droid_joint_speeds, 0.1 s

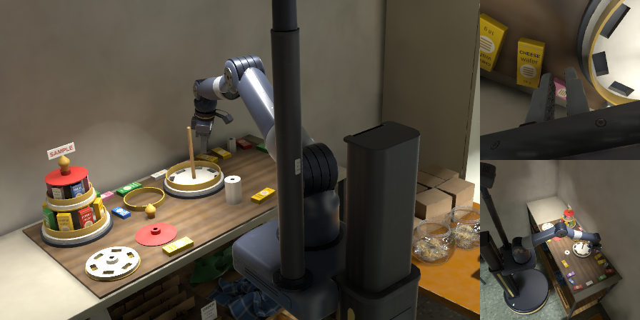R joints 10 70 37 3 63 -61, 738 -113 87, 19 1 -98, -74 65 -13, 15. Torso joints 588. Base. Camera -880 810 890, 76 -50 -42, -57 -82 -6

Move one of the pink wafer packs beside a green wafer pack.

[-0.13, 0.33, -0.53, 0.00, 0.03, 1.49, 0.87, 0.000, 0.000, 0.000, 0.00]
